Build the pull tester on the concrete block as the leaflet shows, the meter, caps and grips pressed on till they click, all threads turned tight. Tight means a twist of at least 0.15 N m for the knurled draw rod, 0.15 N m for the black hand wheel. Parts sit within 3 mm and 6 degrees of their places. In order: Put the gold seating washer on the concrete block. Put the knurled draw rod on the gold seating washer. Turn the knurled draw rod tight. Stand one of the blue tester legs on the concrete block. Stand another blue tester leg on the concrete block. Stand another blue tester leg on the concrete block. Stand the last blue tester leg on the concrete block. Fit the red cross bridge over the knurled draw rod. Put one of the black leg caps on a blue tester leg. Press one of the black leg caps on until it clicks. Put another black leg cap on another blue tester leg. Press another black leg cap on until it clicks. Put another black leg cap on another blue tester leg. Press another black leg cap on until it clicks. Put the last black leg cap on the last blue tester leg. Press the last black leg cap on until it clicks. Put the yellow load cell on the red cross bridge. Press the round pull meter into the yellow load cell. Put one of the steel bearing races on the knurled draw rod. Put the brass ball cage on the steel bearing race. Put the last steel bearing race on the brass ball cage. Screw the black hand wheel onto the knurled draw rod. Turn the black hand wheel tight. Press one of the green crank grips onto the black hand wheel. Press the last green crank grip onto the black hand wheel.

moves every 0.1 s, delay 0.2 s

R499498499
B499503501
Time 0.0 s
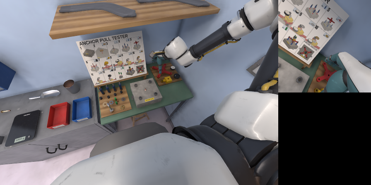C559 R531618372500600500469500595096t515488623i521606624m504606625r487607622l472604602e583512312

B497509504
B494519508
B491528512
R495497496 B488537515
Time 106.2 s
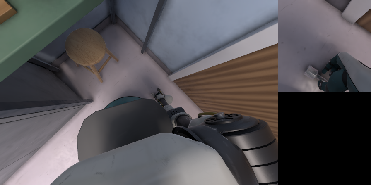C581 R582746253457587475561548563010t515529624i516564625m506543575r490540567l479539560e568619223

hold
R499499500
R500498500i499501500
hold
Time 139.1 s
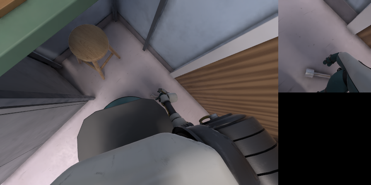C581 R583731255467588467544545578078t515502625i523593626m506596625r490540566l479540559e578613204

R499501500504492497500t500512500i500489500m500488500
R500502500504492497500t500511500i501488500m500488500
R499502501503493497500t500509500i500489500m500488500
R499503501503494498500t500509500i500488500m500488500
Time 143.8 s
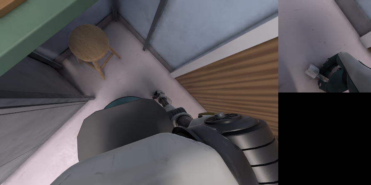C581 R583747254485596475519528594015t515531624i524561625m506560625r490541566l479539559e569619223

Rt500501500i500494500m500495500
Rm500500499
Rt501512497i499496498m500496498r500500499
Rt502524491i498493496m499492495r500500497l500500498
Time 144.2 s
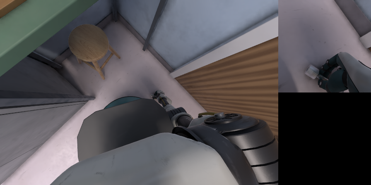C581 R582747254485596475519528594009t515532625i524556626m506556626r490541566l479539559e569619223

Rt504532486i497489494m499487493l501500497
Rt503529487i497487494r500500497
Rt503528488i497486494m499486493r500500497l501501497
R500499499i497485494
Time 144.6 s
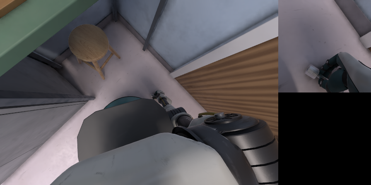C581 R582747255485596475519528594006t515535624i524556625m506556625r490541564l479539558e569619223

Rr500500497l500500498
Rr500500497l500500498
hold
Rr500501497l500501498
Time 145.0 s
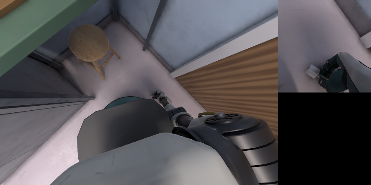C581 R583747255485596475519528594005t515535624i523556625m504555625r490540560l479540555e569619224

hold
hold
Rr499501499l500501499
hold
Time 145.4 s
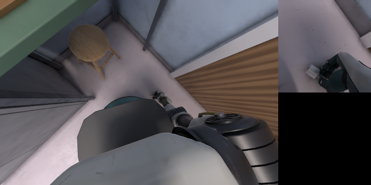C581 R583747255485596475519528594005t515535624i523556625m504555625r490541557l479541552e569619224

hold
R500497499
R500495499
R500494499
R499492500t502527488i497485493m502486492r500501499
R499489501
